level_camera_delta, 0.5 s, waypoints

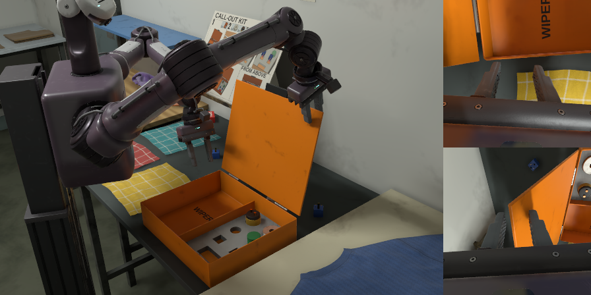R 210 512 1181, 17 92 34, -76 34 -56, 32. L -103 740 1378, 16 94 -30, -89 0 -46, 45. Base. Camera 1646, -2 45 89, 100 6 0

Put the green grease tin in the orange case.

R475494482500500499499 L498509573497505499501 B500500500
